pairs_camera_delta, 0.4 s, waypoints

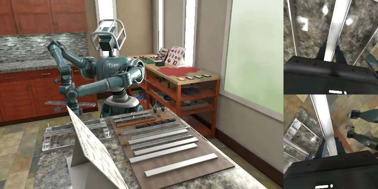R -462 51 1349, 4 94 33, 20 -33 92, 29. L -376 192 1203, 1 95 32, -32 -30 90, 29. Base. Camera 1524, -3 -94 -33

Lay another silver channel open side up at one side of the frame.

R: position x=+0 y=+0 z=+0 grip=-29 | L: position x=+1 y=+6 z=+5 rotation rx=-0.5 ry=-0.4 rz=+1.2 grip=-29 | base forward=+0 left=+0 turn_left=+0.0
